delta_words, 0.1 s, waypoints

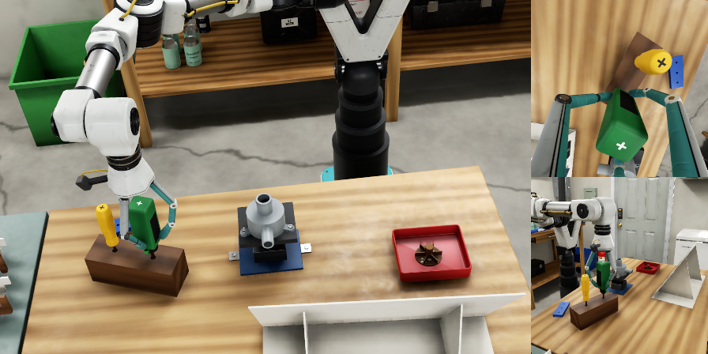R -318 1063 979, 0 100 0, 30 0 95, 38, tips 0 -21 197, 24 13 199, -24 13 199. Camera 1198, -6 68 73, 100 8 0

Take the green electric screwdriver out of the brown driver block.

R up 2 tipaway 0 close 15t500531488i451475475m549475475
